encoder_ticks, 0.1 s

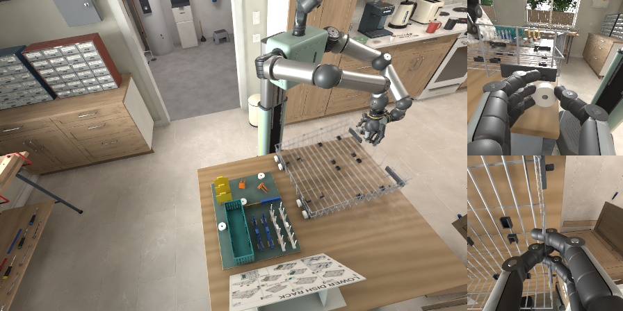R joints 103 0 -115 78 -64 5 101, 611 48 164, 24 4 -97, 36 93 12, 0, tips 0 5 141, 23 -10 140, 0 13 150, -23 -3 144. L joints 66 42 -103 58 -56 81 90, 489 178 102, -31 -94 -14, -95 32 0, 25, tips 0 22 145, 23 -16 145, 0 -21 147, -23 -20 146. Torso joints 832. Base. Camera 890 -940 1014, -59 31 -75, 56 82 -10
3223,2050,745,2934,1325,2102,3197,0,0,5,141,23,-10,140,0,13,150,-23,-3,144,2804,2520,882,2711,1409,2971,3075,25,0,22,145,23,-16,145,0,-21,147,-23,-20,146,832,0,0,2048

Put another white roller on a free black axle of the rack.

3225,2057,747,2945,1326,2096,3201,0,0,31,119,23,-19,135,0,-19,133,-23,-19,134,2802,2522,887,2715,1407,2967,3076,10,0,15,143,23,-16,145,0,-16,145,-23,-14,144,833,0,0,2048
